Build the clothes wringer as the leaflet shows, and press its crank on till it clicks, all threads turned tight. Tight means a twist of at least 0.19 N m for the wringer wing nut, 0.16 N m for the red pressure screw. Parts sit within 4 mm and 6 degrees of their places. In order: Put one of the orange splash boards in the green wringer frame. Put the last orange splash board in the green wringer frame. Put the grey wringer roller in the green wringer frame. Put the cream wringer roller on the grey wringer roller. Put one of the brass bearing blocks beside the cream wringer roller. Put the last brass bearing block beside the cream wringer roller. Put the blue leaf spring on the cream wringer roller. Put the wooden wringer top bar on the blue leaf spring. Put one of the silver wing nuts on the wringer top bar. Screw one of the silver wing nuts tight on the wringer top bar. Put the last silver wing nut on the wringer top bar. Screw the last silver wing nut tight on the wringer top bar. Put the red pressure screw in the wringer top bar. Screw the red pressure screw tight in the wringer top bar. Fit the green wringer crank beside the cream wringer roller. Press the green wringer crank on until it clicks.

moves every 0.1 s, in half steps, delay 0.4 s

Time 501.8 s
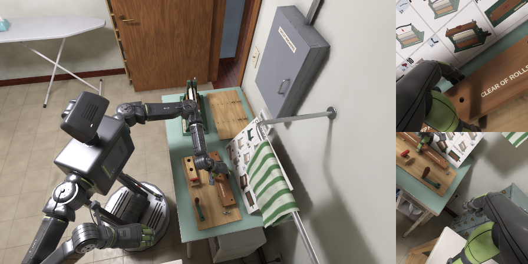C555 R450735294500600500597500525096t515488623i521606624m504606625r487607622l472604602e370722252 L540799382499600500403499477081t515501625i524405626m506405626r490460566l478461560e498735450

Lt500496500i500504500m500505500
Lt500496500i500504500m500499500
Lt500501500i500504500
Lt500493500i499503500m500505499
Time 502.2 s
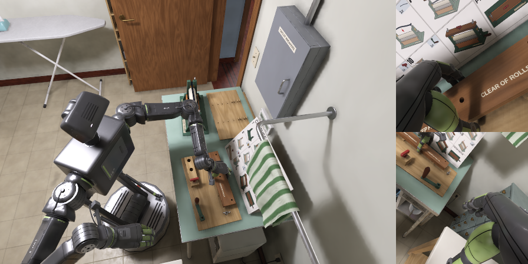C555 R450735294500600500597500525096t515488623i521606624m504606625r487607622l472604602e370722252 L540799382499600500403499477071t515497625i524410626m506411626r490460566l478461560e498735450

Lt501476498i499511500m500514498r500499498l501499498
Lt503460492i498519498m500520496r500500497
Lt503456490i498521497m500521495r500500497l501499497
Lt503456489i498523497m499523495r500500497
Lr500500497l500500498
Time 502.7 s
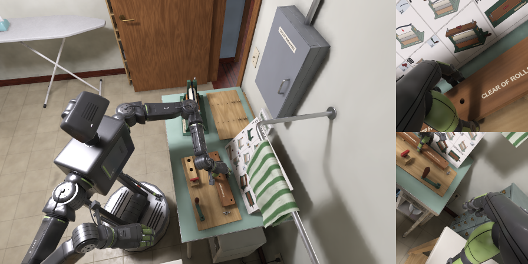C555 R450735294500600500597500525096t515488623i521606624m504606625r487607622l472604602e370722252 L540799382499600499403499477064t515494625i524414626m506414625r490460566l478461559e498735450

Lr500500497l500500498
Lr500500497l500500498
hold
Lr500499497l500499498
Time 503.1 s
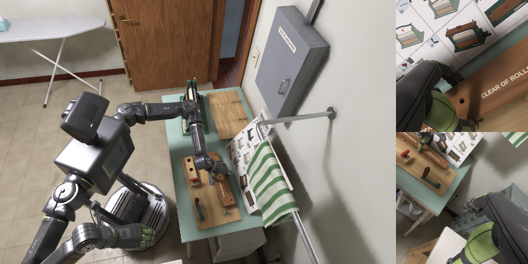C555 R450735294500600500597500525096t515488623i521606624m504606625r487607622l472604602e370722252 L540799382499600499403499477061t515491625i524415626m506415625r490460562l479460556e498735450

hold
L498502504
Lr500499499l500499498
hold
hold
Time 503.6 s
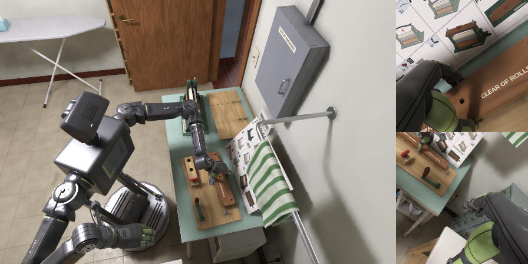C555 R450735294500600500597500525096t515488623i521606624m504606625r487607622l472604602e370722252 L540799382499600499403499477061t515491625i523415626m506415625r490459559l479460553e498735450

L497478501r499499499e501482503
L497452503e501470509
L496428514e498462521
L490418528501502498500e494458534
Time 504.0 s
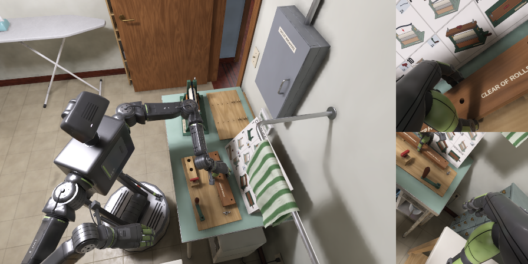C555 R450735294500600500597500525096t515488623i521606624m504606625r487607622l472604602e370722252 L540799382499600499403499477061t515491625i523415626m506415625r490458557l478458551e498735451

L483410551
L476410572500502500500
L473410584499504502500
L472412586
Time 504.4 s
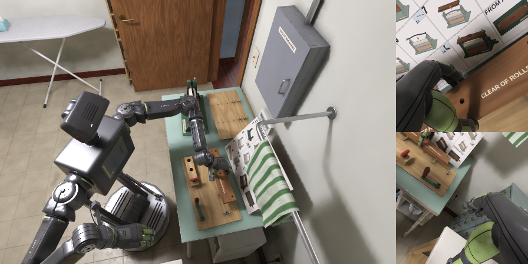C555 R450735294500600500597500525096t515488623i521606624m504606625r487607622l472604602e370722252 L540788384500600499403499478061t515491625i523415626m506415625r490457556l478458551e498730453

L473414584
L473412584500504500500e447468573
L472414586
L473418589502504501500
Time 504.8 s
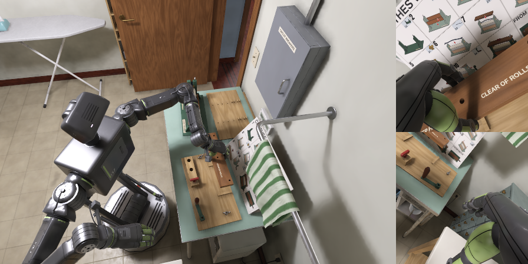C555 R450735294500600500597500525096t515488623i521606624m504606625r487607622l472604602e370722252 L535769399500600499402500480061t515491625i523415626m506415625r489457556l478458551e493722468

L468438600
L467462608500504500500
L464482615500504500500
L462494619500504500500
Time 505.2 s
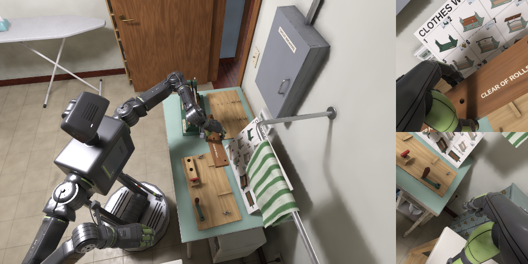C555 R450735294500600500597500525096t515488623i521606624m504606625r487607622l472604602e370722252 L530750418500600499402500482061t515491625i523415626m506415625r489457556l478458551e481716484

L462500619499504502500
L463502617502504501500
L462502619502504501500
L463500617500504500500
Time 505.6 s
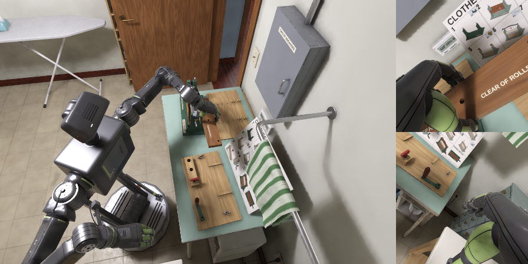C555 R450735294500600500597500525096t515488623i521606624m504606625r487607622l472604602e370722252 L523743441500600500401500485061t515491625i523415626m506415625r489457556l478458551e465720499

L463500617500504500500
L464502615502504501500e425536507
L467502608502504501500e438534502
L470504596502504501500t502456489i499523497e448526500
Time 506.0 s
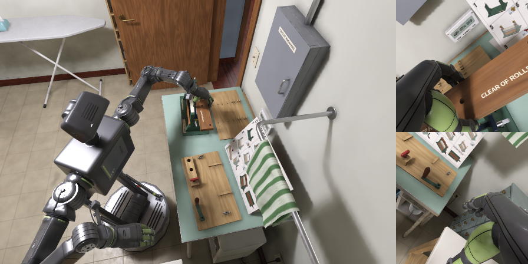C555 R450735294500600500597500525096t515488623i521606624m504606625r487607622l472604602e370722252 L515743467500600500401500488061t515491625i523415626m506415625r489457556l478458551e442728509

L476516577e460520498
L482526553
L491518527
hold
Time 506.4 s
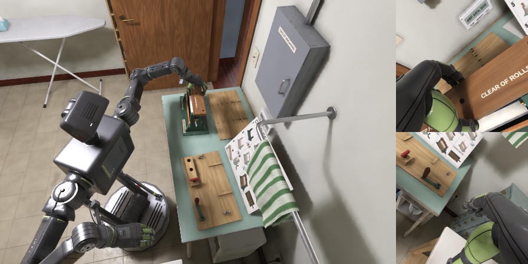C555 R450734295500600500597500525096t515488623i521606624m504606625r487607622l472604602e370722252 L508743491500600500400500491061t515491625i523415626m506415625r489457556l478458551e425735511

L501500498500502500500
hold
hold
hold
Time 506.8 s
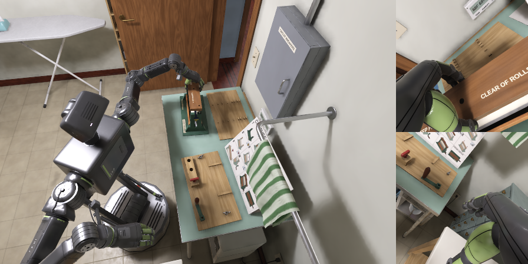C555 R449734295500600500597500525096t515488623i521606624m504606625r487607622l472604602e370722252 L505747501499600501400499492061t514491625i524415626m506415625r489457556l478458551e418739511

hold
hold
L500500496
hold
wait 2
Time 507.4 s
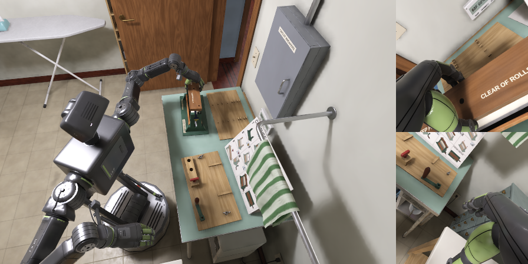C555 R450734295500600500597500525096t515488623i521606624m504606625r487607622l472604602e370722252 L505747501499600500400499493061t514491625i524415626m506415625r489457556l478458551e418739511

L503508499502498501500t504456489
L503514499502496501500
L501512498
hold
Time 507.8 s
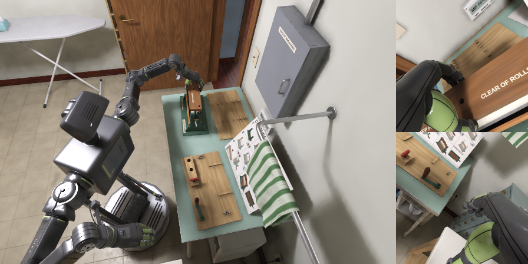C555 R450735295500600500597500525096t515488623i521606624m504606625r487607622l472604602e370722252 L505747501499600500400499493061t514491625i524415626m506415625r489457556l478458551e418739511

hold
hold
L501504498
L501508498
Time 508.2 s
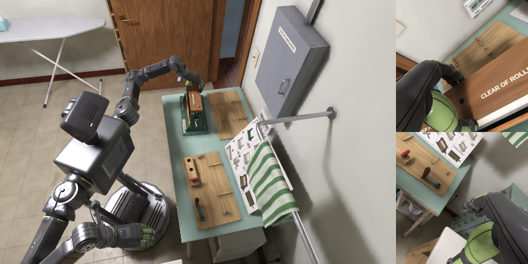C555 R450735295500600500597500525096t515488623i521606624m504606625r487607622l472604602e370722252 L506749501499600501400499491061t514491625i524415626m506415625r489457556l478458551e417739511

L500510500502500501500
L498510499t505456489
hold
hold
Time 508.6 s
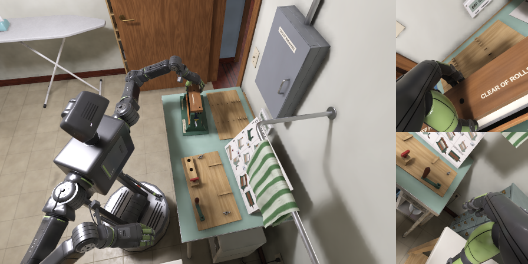C555 R450735295500600500597500525096t515488623i521606624m504606625r487607622l472604602e370722252 L506750501499600501400499491061t514491625i524415626m506415625r489457556l478458551e417739511

hold
L501512498
L500524500
L500528500498500499500
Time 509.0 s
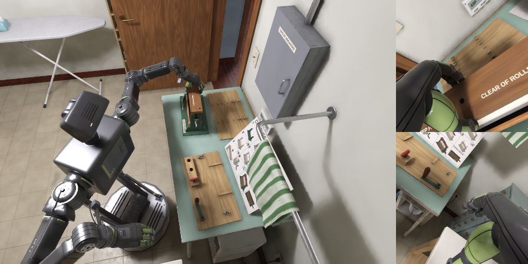C555 R450734295500600500597500525096t515488623i521606624m504606625r487607622l472604602e370722252 L506752501499600502400499491061t515491625i524415626m506415625r489457556l478458551e416739511

L500526500
L499516497
hold
L500502500
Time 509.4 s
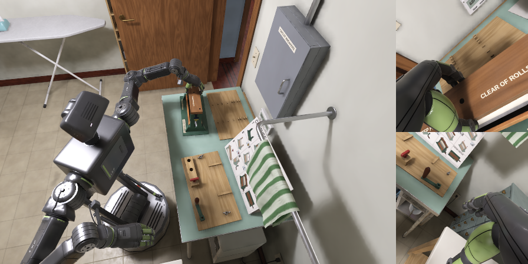C555 R450735294500600500597500525096t515488623i521606624m504606625r487607622l472604602e370722252 L506755501499600502400499491061t515491625i524415626m506415625r489457556l478458551e415739511

L500502500
Lt503466493i499517498m500517496
Lt501488499i500506500m500506499
Lt500501500i500499500m500499500
Lt500503500i500497500m500497500
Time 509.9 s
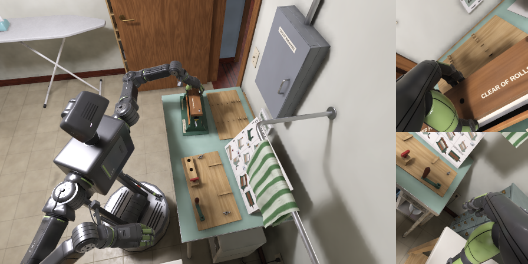C555 R449735294500600500597500525096t515488623i521606624m504606625r487607622l472604602e370722252 L506758501499600501400499491062t515492625i524415626m506415625r489457556l478458551e413740510

Lt500504500i500495500m500495500
Lt500511499i500488500m500489500r500500503l500501504
Lt500507500i499492500m500493500r500501504l500501503
L500502500500502500500t500503500i499499500m500498500r500502507l501502506
Lt500498500m500502500r500501504l501501503
Lr500499503l500500503
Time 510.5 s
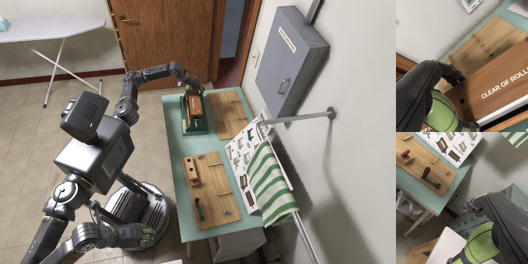C555 R449735294500600500597500525096t515488623i521606624m504606625r487607622l472604602e370722252 L506758501499600501400499491071t515496624i524410626m506410625r489457556l478458551e413740510

Lt500498500r500500502l500500502
Lr500500502
hold
L501496498t500493500i500504500m500506500r500501502l501501501
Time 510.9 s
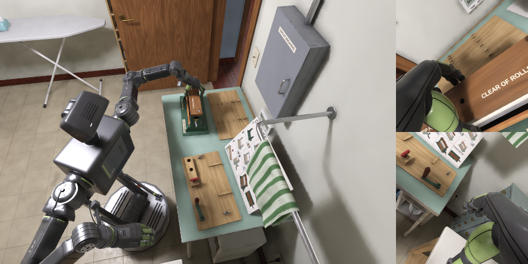C555 R449735294500600500597500525096t515488623i521606624m504606625r487607622l472604602e370722252 L506758501499600501400499492081t515502624i523406626m506406625r490459562l478460556e413740510

L500470496t500487500i500510500m500512500e514500502
L497446486500502500500t500488500i500510500m500512500l501500501e527494503
L495446450500512500500t500499500i500510500m500512500e529492504
L492460412500522500500t500505500i500510500m500512500e529488504
L490474385500528500500i500511500m500512500e536488502
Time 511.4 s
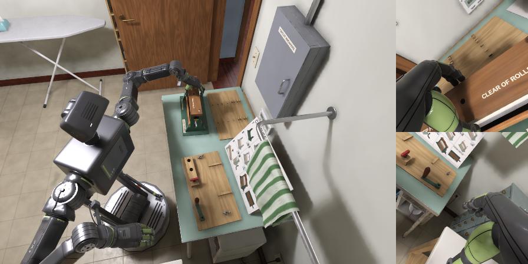C555 R449735294500600500597500525096t515488623i521606624m504606625r487607622l472604602e370722252 L506756500499600501400499492072t515496624i523409626m506410626r490460566l478461559e413740511

L490486376499530502500m500506500e540486502
L496500372497532501500i500507500m500504500e543484501
L499512374498532499500t501490500i500504499m500504499r500500499e546478498
L503526375498532499500t502472497i499511497m499512496r500500497l500500498e549474497
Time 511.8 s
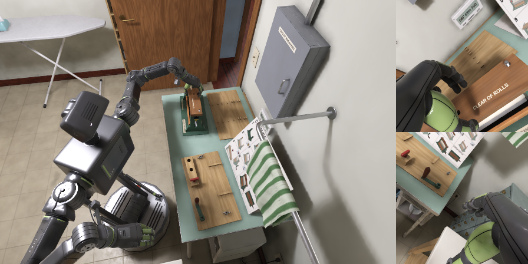C555 R449735294500600500597500525096t515488623i521606624m504606625r487607622l472604602e370722252 L504746487500600501400500503053t515492624i523423626m506426626r490460566l479461560e419738511

L504538378499530502500t500490500i500501500m500499500r501500500l500501500e556472496
L508544379497530501500t499496500i500500501m500498501r500500501l500500501e565474491
L512546379498532499500t500487497i500505499m500503499r500500499l500500499
L519546380498532499500t500497500i501498500m500498500r500500501l500499500
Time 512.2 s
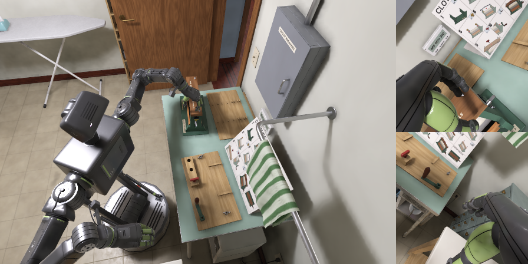C555 R449734294500600500597500525096t515488623i521606624m504606625r487607622l472604602e370722252 L503746464500600501403499523046t515492624i523431626m506432625r490460566l479461560e428735511

L520544380498530499500t501491498i500502499m500502499r500500499
L524544382498530499500t499505502i501495501m500495502r500500501
L528546384498530499500i500497501
L532546383499532497500
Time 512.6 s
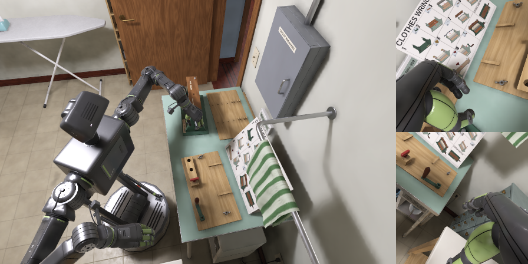C555 R450735294500600500597500525096t515488623i521606624m504606625r487607622l472604602e370722252 L505755434499600501412499548019t515471623i523437624m506437624r490460565l478461559e443728509

L537546383499532497500e596482422
L540546386498530499500e590488412
L546544387498530499500
L548544388499530497500
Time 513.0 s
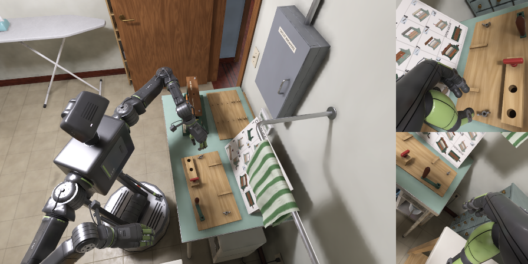C555 R450735294500600500597500525096t515488623i521606624m504606625r487607622l472604602e370722252 L509765408499600501425499567026t515474624i524433625m506433626r490460566l478461559e465722499

L551544391497530497500
L555544391497532497500
L559544392498530499500
L563542394498530499500
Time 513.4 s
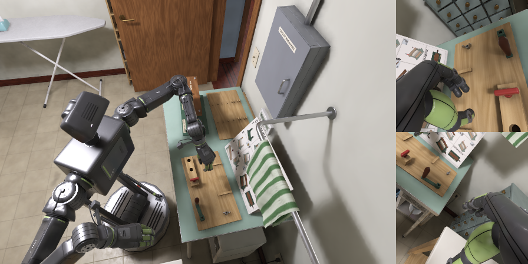C555 R450734294500600500597500525096t515488623i521606624m504606625r487607622l472604602e370722252 L517773387498600501441498581027t515475625i524432626m506432626r490460566l478460559e485720480

L565538397497530497500
L564528406497528497500
L562518416499524497500
L553518431499520497500
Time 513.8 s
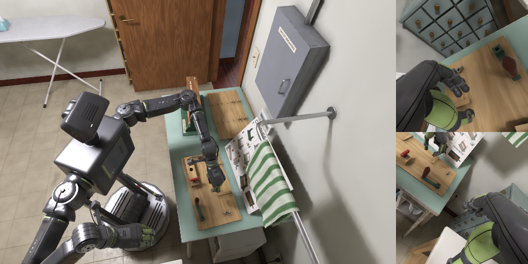C555 R450735294500600500597500525096t515488623i521606624m504606625r487607622l472604602e370722252 L529783360498600500463499593027t515475625i524432626m506432626r490460566l478460559e497724457

L541522446499516497500
L524516473499510497500
L509506493
hold
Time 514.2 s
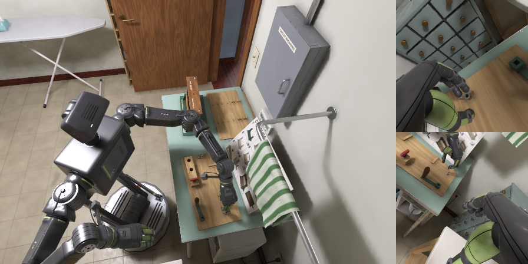C555 R450735294500600500597500525096t515488623i521606624m504606625r487607622l472604602e370722252 L540788342499600500481500598027t515475625i524432626m506432626r490460566l478460559e500733431

L500502504
hold
hold
L498500504
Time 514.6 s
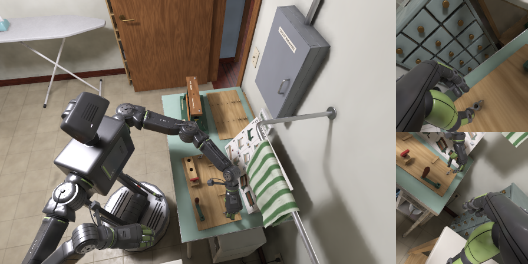C555 R450735294500600500597500525096t515488623i521606624m504606625r487607622l472604602e370722252 L546791333499600499489501599027t515475625i524432626m506432626r490460566l478460559e498736416

L498502506
L499502506
hold
hold
L497500501
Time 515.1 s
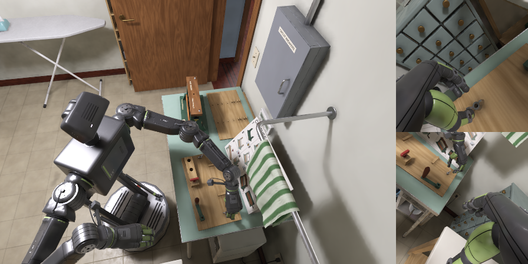C555 R450735294500600500597500525096t515488623i521606624m504606625r487607622l472604602e370722252 L546791334500600499489501599027t515475625i524432626m506432626r490460566l478460559e498737416

L497510501e498500499
L497532501e495510496
L496548500500498500500e498518490
L497550501
L499534502
